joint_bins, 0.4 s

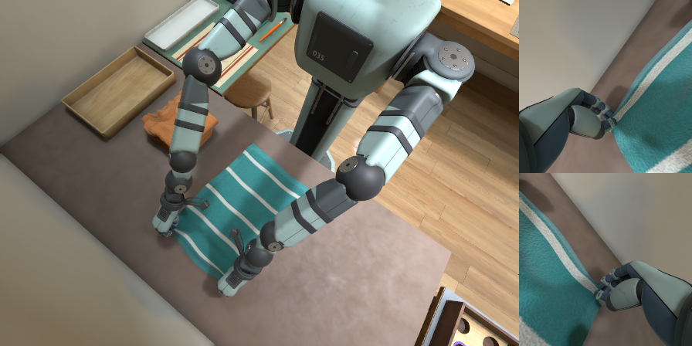R joints 81 6 50 42 25 7 -42, 686 -107 803, 5 2 -100, 100 6 5, 2, tips 14 36 102, 18 50 105, 3 50 105, -11 45 102. L joints 84 3 35 42 19 0 -30, 690 129 801, 4 -1 -100, -100 7 -4, 1, tips 13 -34 102, 17 -48 105, 4 -48 105, -11 -44 103. Torso joints 778. Base. Camera 651 145 1616, -32 -18 -93, -63 78 7

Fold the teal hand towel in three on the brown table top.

139 144 139 164 134 153 126 0 128 128 128 128 128 128 128 128 128 128 128 128 143 142 140 166 134 154 123 0 127 127 127 128 128 128 128 128 128 128 128 128 129 128 128 128
